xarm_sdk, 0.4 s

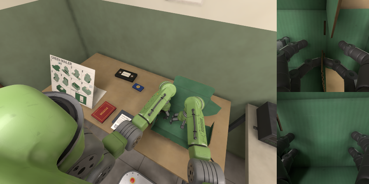R 543 -28 16, 1 0 -100, 0 100 0, 111, tips 19 -63 147, 18 64 147, -18 63 147, -18 -63 146. L 540 124 46, 0 0 -100, 1 100 0, 59, tips 18 38 147, 18 -38 147, -18 -7 140, -18 7 139. Base. Camera 96 39 783, 55 33 -77, 51 -86 0
right.set_servo_cartesian([543.5, -28.3, 16.3, 179.8, 0.4, -179.9])
right.set_gripper_position(747)
right.move_thumb(18.6, -63.2, 146.5)
right.move_index(18.4, 63.6, 146.6)
right.move_middle(-18.4, 63.0, 146.6)
right.move_ring(-18.4, -62.9, 146.3)
left.set_servo_cartesian([540.2, 124.3, 46.2, 179.8, 0.2, 179.3])
left.set_gripper_position(400)
left.move_thumb(18.4, 37.7, 146.7)
left.move_index(18.4, -37.7, 146.8)
left.move_middle(-18.4, -7.1, 139.7)
left.move_ring(-18.4, 6.6, 139.3)
base.move(0.0, 0.0, 0.0)

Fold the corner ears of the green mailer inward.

right.set_servo_cartesian([541.7, -30.8, 47.4, 180.0, 0.0, -180.3])
right.set_gripper_position(559)
right.move_thumb(18.7, -50.6, 146.5)
right.move_index(18.4, 47.2, 146.5)
right.move_middle(-18.4, 45.6, 145.9)
right.move_ring(-18.4, -44.6, 145.3)
left.set_servo_cartesian([540.1, 124.6, 40.2, 179.8, -0.1, 179.2])
left.set_gripper_position(399)
left.move_thumb(18.4, 37.7, 146.6)
left.move_index(18.4, -37.5, 146.9)
left.move_middle(-18.4, 4.7, 133.8)
left.move_ring(-18.4, -5.0, 133.8)
base.move(0.2, 0.0, 0.0)
